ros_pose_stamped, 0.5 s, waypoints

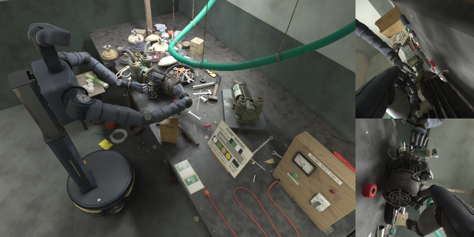R 737 -103 894, 74 50 -46, -43 87 24, 26, tips 15 26 125, 24 67 125, 6 67 126, -10 41 66, -21 39 59. L 586 94 859, 99 -5 -12, 5 100 0, 0, tips 16 -39 106, 19 -52 109, 7 -45 63, -10 -43 56, -22 -42 51. Base. Camera 34 -1117 1932, 37 57 -73, 83 -55 0
right_pose: {position: {x: 0.7370, y: -0.1033, z: 0.8938}, orientation: {x: -0.132, y: 0.843, z: 0.219, w: 0.474}}
right_gripper: {position: 0.0260}
right_thumb: {thumb_x: 0.0152, thumb_y: 0.0263, thumb_z: 0.1247}
right_index: {index_x: 0.0241, index_y: 0.0674, index_z: 0.1253}
right_middle: {middle_x: 0.0064, middle_y: 0.0673, middle_z: 0.1256}
right_ring: {ring_x: -0.0103, ring_y: 0.0407, ring_z: 0.0659}
right_little: {little_x: -0.0213, little_y: 0.0386, little_z: 0.0594}
left_pose: {position: {x: 0.5856, y: 0.0938, z: 0.8588}, orientation: {x: 0.019, y: 0.748, z: -0.018, w: 0.664}}
left_gripper: {position: 0.0000}
left_thumb: {thumb_x: 0.0161, thumb_y: -0.0389, thumb_z: 0.1064}
left_index: {index_x: 0.0192, index_y: -0.0521, index_z: 0.1085}
left_middle: {middle_x: 0.0069, middle_y: -0.0453, middle_z: 0.0627}
left_ring: {ring_x: -0.0098, ring_y: -0.0431, ring_z: 0.0555}
left_little: {little_x: -0.0222, little_y: -0.0419, little_z: 0.0507}
base: {forward: 0.0000, left: 0.0000, turn_left: 0.000}

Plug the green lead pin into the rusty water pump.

right_pose: {position: {x: 0.7371, y: -0.1035, z: 0.8940}, orientation: {x: -0.134, y: 0.844, z: 0.218, w: 0.472}}
right_gripper: {position: 0.0270}
right_thumb: {thumb_x: 0.0154, thumb_y: 0.0266, thumb_z: 0.1247}
right_index: {index_x: 0.0240, index_y: 0.0668, index_z: 0.1252}
right_middle: {middle_x: 0.0064, middle_y: 0.0669, middle_z: 0.1256}
right_ring: {ring_x: -0.0103, ring_y: 0.0407, ring_z: 0.0660}
right_little: {little_x: -0.0210, little_y: 0.0386, little_z: 0.0594}
left_pose: {position: {x: 0.5849, y: 0.0944, z: 0.8495}, orientation: {x: 0.018, y: 0.754, z: -0.018, w: 0.656}}
left_gripper: {position: 0.0004}
left_thumb: {thumb_x: 0.0192, thumb_y: -0.0548, thumb_z: 0.0964}
left_index: {index_x: 0.0219, index_y: -0.0372, index_z: 0.0977}
left_middle: {middle_x: 0.0068, middle_y: -0.0443, middle_z: 0.0638}
left_ring: {ring_x: -0.0099, ring_y: -0.0433, ring_z: 0.0556}
left_little: {little_x: -0.0216, little_y: -0.0420, little_z: 0.0514}
base: {forward: 0.0000, left: 0.0000, turn_left: -0.001}
